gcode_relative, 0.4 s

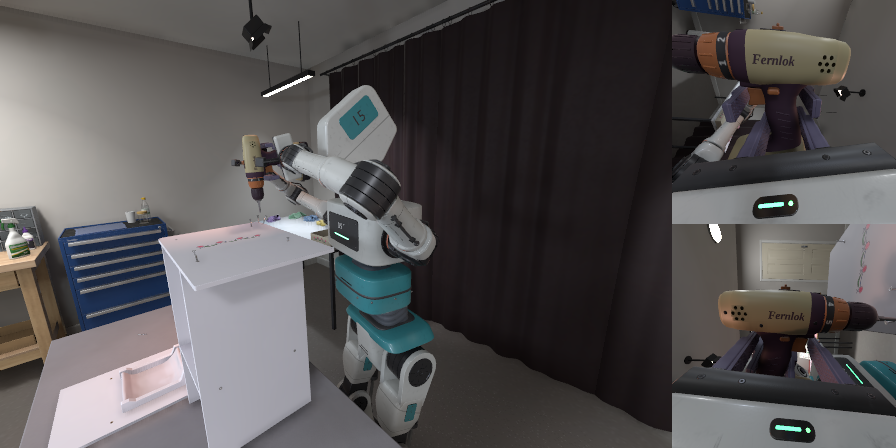R 325 -133 709, -3 100 0, -13 0 -99, 90. L 290 -177 728, -7 -99 7, 24 5 97, 47. Base. Camera 537 785 703, -41 -88 -22, -90 43 -3

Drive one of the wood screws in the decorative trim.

T1 G91 G1 X1.3 Y-43.6 Z35.8
T2 G91 G1 X-0.8 Y0.0 Z34.2 A0.0 B0.0 C0.0 S36.9
